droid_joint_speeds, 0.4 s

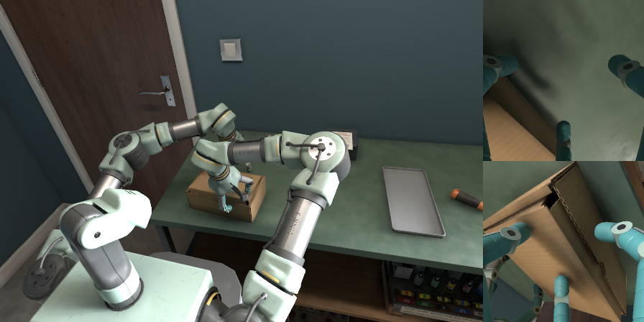R joints 122 20 -101 117 -116 97 131, 462 -45 919, 40 -3 -92, -39 90 -20, 74, tips 0 -45 146, 38 22 146, -42 21 147. L joints 105 7 -92 67 -125 100 26, 648 -1 906, 37 -3 -93, 93 -7 37, 100, tips 0 58 147, 50 -29 147, -51 -29 147. Torso joints 175. Base. Camera -180 -327 1580, 74 28 -61, 29 -95 -9

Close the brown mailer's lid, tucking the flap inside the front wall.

[-0.03, -0.01, -0.03, 0.07, -0.09, -0.01, 0.10, 0.52, 0.000, 0.002, 0.001, -0.002, 0.000, 0.000, 0.003, -0.001, 0.000, 0.00, 0.00, 0.00, 0.00, 0.00, 0.00, 0.00, 0.30, 0.000, 0.000, 0.000, 0.000, 0.000, 0.000, 0.000, 0.000, 0.000, 0.000, 0.000, 0.000, 0.000]
